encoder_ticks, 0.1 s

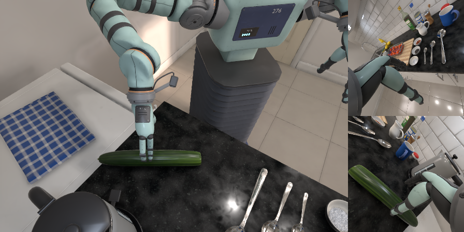R joints -11 111 12 112 95 -54 61, 463 -444 101, 0 0 -100, 98 -17 0, 74, tips 13 -3 105, 18 82 106, 3 84 105. L joints 118 43 -72 105 116 -112 124, 468 -7 241, 0 0 -100, -100 0 0, 81, tips 13 10 103, 18 -89 104, 3 -90 105. Torso joints 233. Camera 764 -435 576, -62 11 -78, 18 98 1
1926,3314,2185,3328,3125,1429,2739,74,13,-3,105,18,82,106,3,84,105,3390,2537,1229,3243,3369,773,3464,81,13,10,103,18,-89,104,3,-90,105,233

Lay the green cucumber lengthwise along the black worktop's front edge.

1890,3353,2160,3328,3087,1511,2752,63,13,8,106,18,78,107,3,80,105,3391,2536,1229,3243,3369,773,3464,81,13,10,103,18,-89,104,3,-90,105,233
